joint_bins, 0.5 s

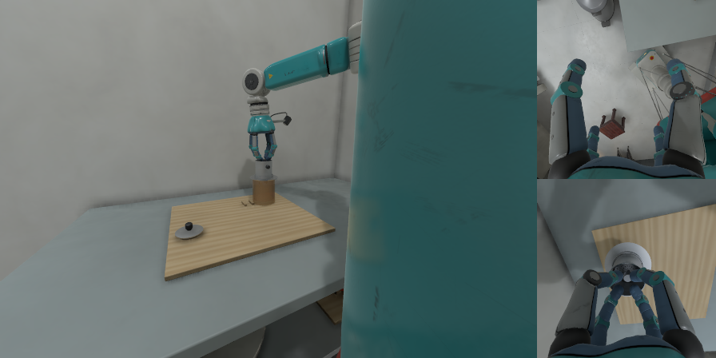R joints 95 95 -100 85 -77 83 97, 430 -581 164, -3 -10 -99, 0 99 -10, 18, tips 0 -16 123, 15 0 123, 0 15 123, -15 0 123. L joints 112 45 -72 95 -64 98 -13, 410 87 306, 0 0 -100, 0 -100 0, 126, tips 0 73 123, 73 0 123, 0 -73 123, -73 0 123. Torso joints 408. Head -60 14. Camera 124 -81 231, 49 -84 -23, -87 -50 0

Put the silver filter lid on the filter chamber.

135 127 135 133 130 139 137 61 128 126 128 130 128 128 128 130 128 125 128 128 128 128 128 128 128 128 128 255 128 128 128 128 128 128 128 128 128 128 128 128 128 128 128
